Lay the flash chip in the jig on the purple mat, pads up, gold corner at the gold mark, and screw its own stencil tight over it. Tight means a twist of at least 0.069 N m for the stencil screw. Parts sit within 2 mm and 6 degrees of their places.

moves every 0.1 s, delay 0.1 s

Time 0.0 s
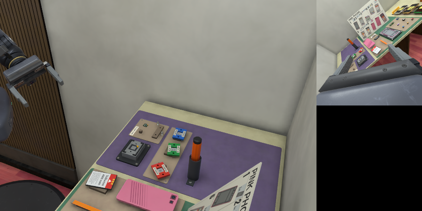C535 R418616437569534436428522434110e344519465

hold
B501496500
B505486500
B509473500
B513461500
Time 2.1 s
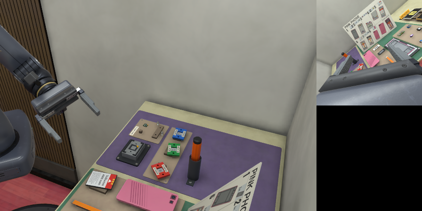C535 R453616400570535437429521433105e379519426

R515515529499493507460
R520519537499492510500
R522521541499492510500
R523523543499493510500
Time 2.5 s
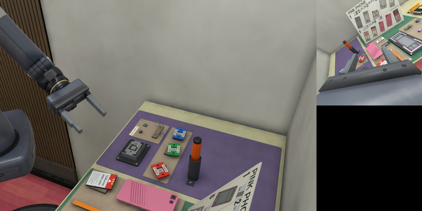C535 R459623414571542443434512426069e388520431

R522523544500493509500
R522522544500494508500
R521522543500495507500
R521522542501496507500
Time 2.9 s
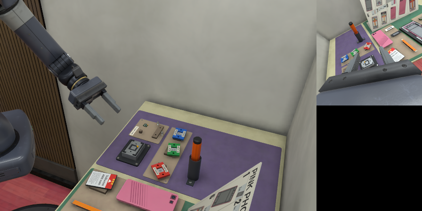C535 R469633433570550449440502420060e400525443

R522522542502496506500
R522522542502497505500
R521522543503497505500
R521522543504497505500
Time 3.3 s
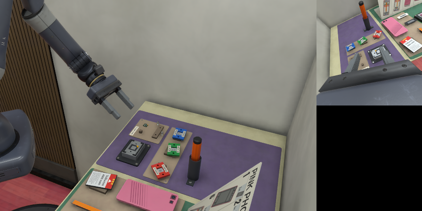C535 R477643452567557453444498417060e410532455

R521522542504498505500
R520523538503498504500
R518524530503498503496
R514526517503499501500
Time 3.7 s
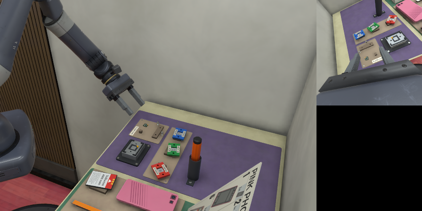C535 R486653470565564458446498416060e417541465

R511527507502499501500
R507521500
R504513497
R501506497
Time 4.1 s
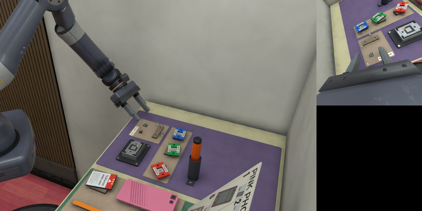C535 R490663474564565460447499415056e424549471

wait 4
R499499499
hold
R499499499
hold
hold
R502503498500499499468
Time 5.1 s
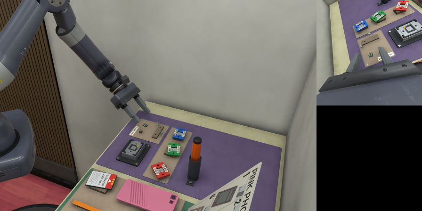C535 R490664473564565460447499415056e424550471

R505507496501498499500
R506509496
R505510497500498500500
R503510498
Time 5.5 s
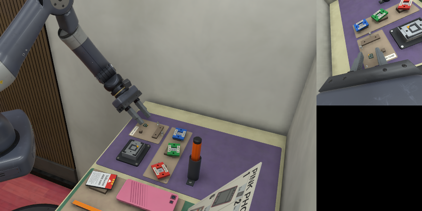C535 R492667472565565462449500414034e427552471

R501509499500500499500
R500508499
R499507499
R499504499
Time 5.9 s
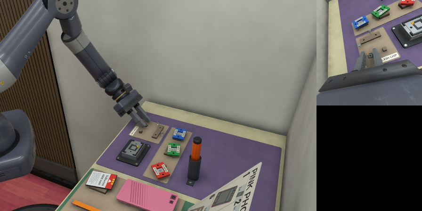C535 R493672472566565462450501414024e429556472

hold
hold
R499502499501500501489
hold
hold
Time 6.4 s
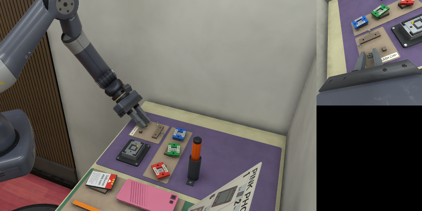C535 R493672472566564461449500414019e429556473

hold
hold
R500502500499500501500
R500500500
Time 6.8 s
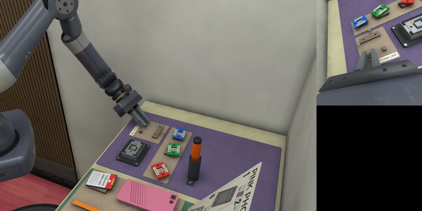C535 R493672472566564462450500414015e429556473

R500497499501500500500
R499496498
hold
hold
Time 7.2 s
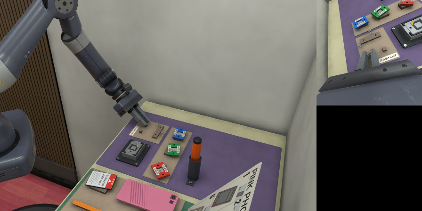C535 R493671472566565462450500414013e429556472

hold
hold
R499499499500500500508
hold
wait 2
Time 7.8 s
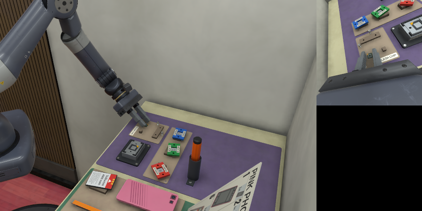C535 R493671472566565462450500414021e429555472

R500500499
R500501499
R500502500
R500502500500500501500
R500503500
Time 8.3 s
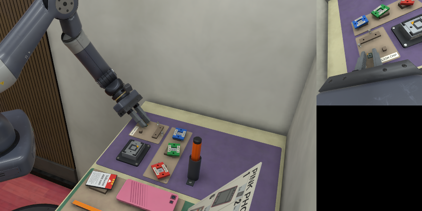C535 R493672472566565462450500414021e429556473

hold
R500502499
hold
hold
R500502499501500501492
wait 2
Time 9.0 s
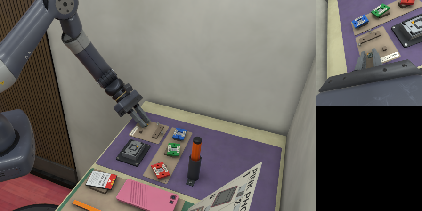C535 R493672472565565461449500414016e429556473

hold
hold
R500502499499500501500
R500501499
R499499499
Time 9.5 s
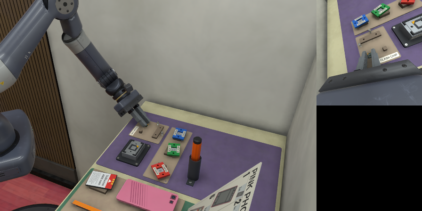C535 R493672472565565461449499414015e429556473

R499497498501500500500
R499497498
hold
hold
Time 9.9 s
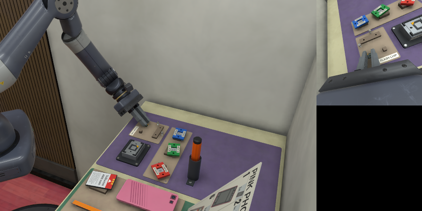C535 R493671472565566461449499414013e429556472

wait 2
R499496499
R499491499
R498486501
R497484502500500499540
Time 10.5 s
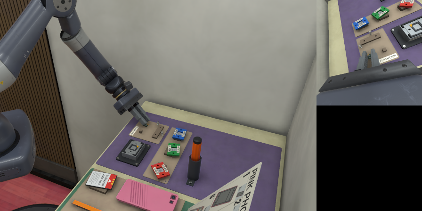C535 R493669472565566461449499414013e428554472

R495487503500500499540
R495492502500500499538
R497496501
hold
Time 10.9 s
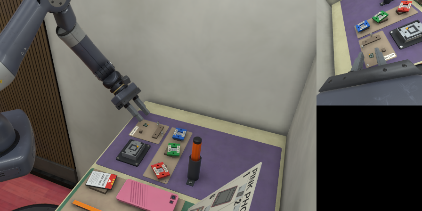C535 R491664474566565461449500414040e425551471

hold
hold
R502504497501500501468
R504508496
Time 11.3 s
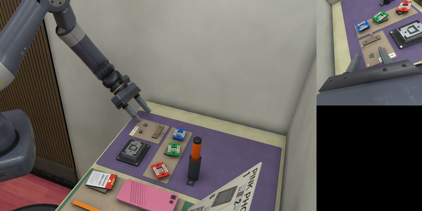C535 R491664474566565461449500414056e425550471

R505510496
R503511497
R502510498500500500500
R500509499
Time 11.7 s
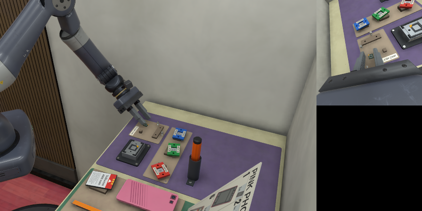C535 R493669473565566462449500414024e428553471

R499508499
R499507499
R500504499
hold
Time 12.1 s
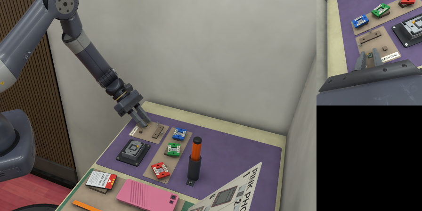C535 R493672473565565462449500414024e429556473

hold
R500502499500500501490
hold
hold
hold
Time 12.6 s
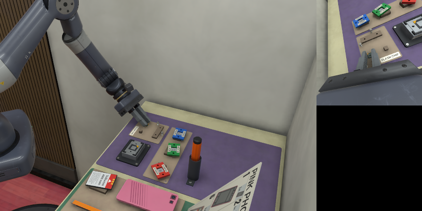C535 R494672473565565461449500414015e429556473

R499502498500501500500
R499502498500503500500
R499502498501508501500
R499502498501514501500
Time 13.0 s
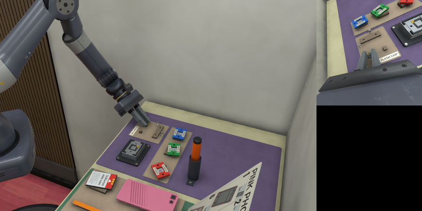C535 R493672472564565459446500416015e429557473

R498502498500518501500
R496502497500520501500
R493502495500518501500
R490502492500513500500
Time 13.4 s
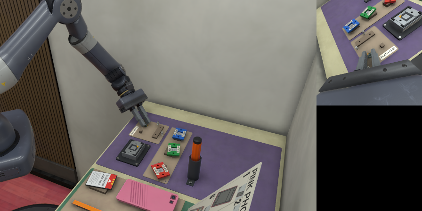C535 R492672472551565444426499432015e430560476

R487502489501508500500
R484502487
R482502486
R481502487
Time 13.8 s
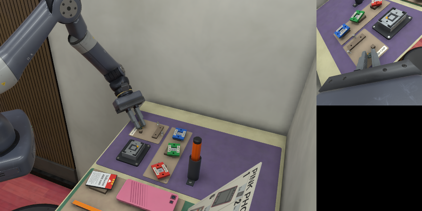C535 R487672467545565439420500440015e430560476

R483502488500497501500
R487503490500493501500
R491502492501487500500
R495502495501482500500
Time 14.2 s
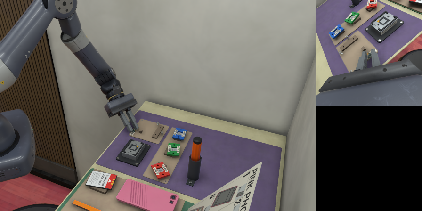C535 R481672463550565443425500434015e428556474

R498502497500478501500
R500502499500476501500
R499502500501478501500
R498503500501484501500
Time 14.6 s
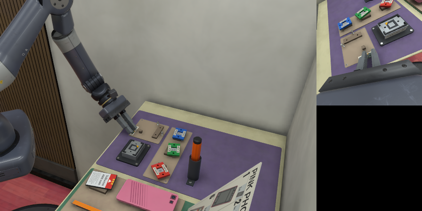C535 R481672462565565461449499414015e426552471

R499503500501490501500
hold
hold
hold
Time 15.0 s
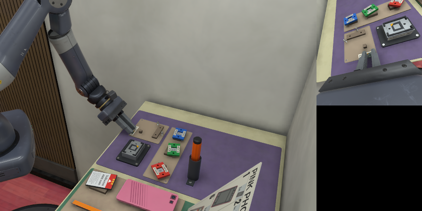C535 R480672463569565470460500408015e426551469

R500503499500500500504
hold
R499502499
R497502499
R495502500
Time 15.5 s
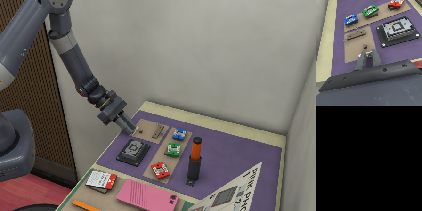C535 R481672463570565470460500408019e426551469

R494501501
hold
R496501500
R498500500501500501500
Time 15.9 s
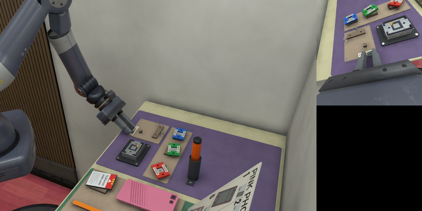C535 R479672463570565470461500408019e426551470

hold
hold
hold
R500499499500500500494
hold
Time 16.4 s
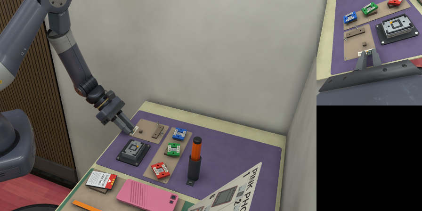C535 R479672463569566470461500408019e426551470

hold
hold
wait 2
R500494499
R500487498
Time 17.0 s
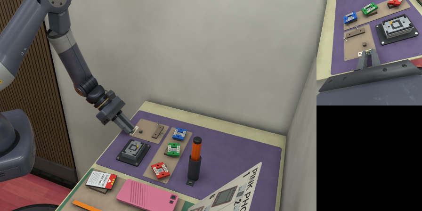C535 R479672463569566470461500408015e426551470

R500477493
R500472486
R502478469
R504489454
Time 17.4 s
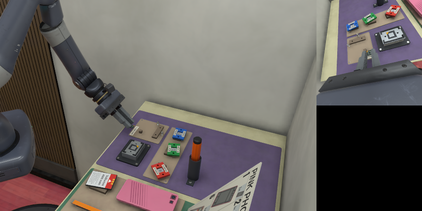C535 R479662459569566470461500408015e422543464

R505496449
R504498454
R502504467
R501509481
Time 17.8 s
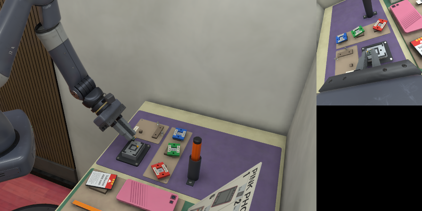C535 R482661439569566470461500408015e425539450

R501509492
R500506497
hold
R499501500
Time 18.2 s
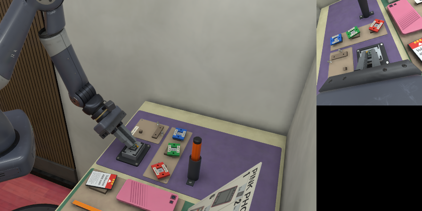C535 R482664436569566470461500408015e429542448

hold
hold
R499502500
R499504501
R499504500
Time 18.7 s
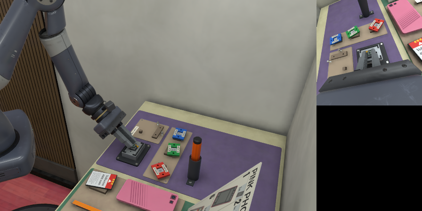C535 R482665436569566470461500408015e430543449

R499504500
hold
hold
hold
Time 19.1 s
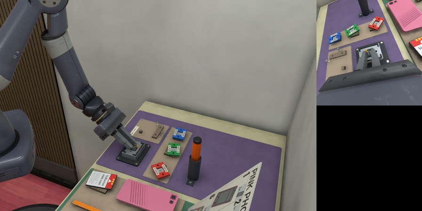C535 R482666436569566470460500408015e431544449

R500500499500500500504
hold
hold
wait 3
R500496500
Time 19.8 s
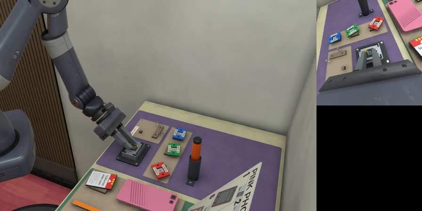C535 R482666436569566470460500408019e431544449

R501490500501500500540
R509485499501498500540
R520483498501496500540
R534488498501493499539
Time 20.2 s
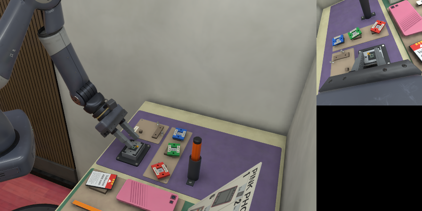C535 R485662436570566472462501407038e429541447

R545495498501490499500
R550500498501488499500
R549500499500487498500
R542501499498488498500
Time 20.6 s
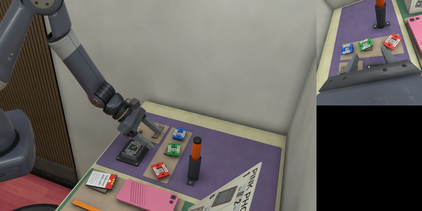C535 R504660436574565484477502403072e432542440

R534503500498490499500
R520506500499494500500
R509508499
R502505500500499499500
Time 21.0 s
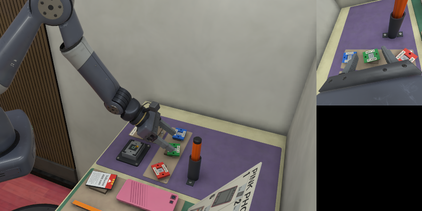C535 R517662437576565491489500401072e438547436

R500501500
R499499500
hold
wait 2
R501503500500500500496
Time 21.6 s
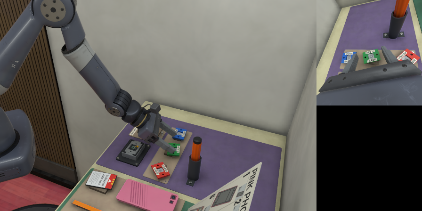C535 R517663437576564492489500401072e439548436

R502507500
R502510500500501500500
R501511500
R501509500
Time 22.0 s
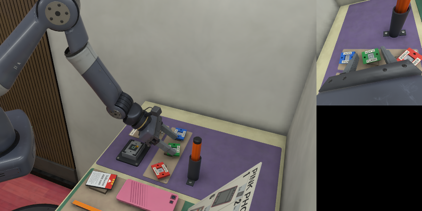C535 R518667437576564491488500401068e441550436

R500507499
R499504499
hold
hold
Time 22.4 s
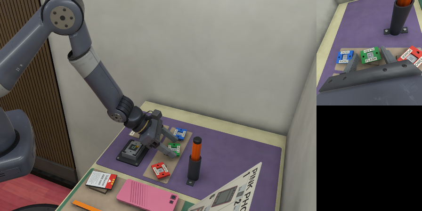C535 R518669437576564491488500401068e444553437

R499499500500500500484
hold
hold
hold
hold
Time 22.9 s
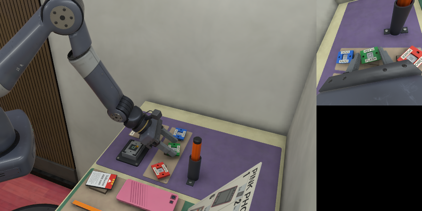C535 R518669437576564491488500401056e444553437

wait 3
R500495499
R499489499
R494480499500501500500
R486474500500503500500
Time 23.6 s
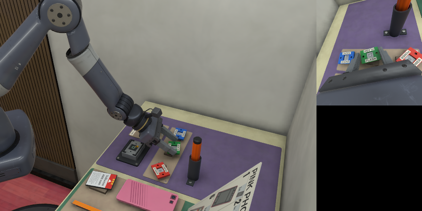C535 R518666437576564491488500401056e442551437

R472479500500507500500
R457490499500510500500
R451497499500512500500
R450499499500512500500
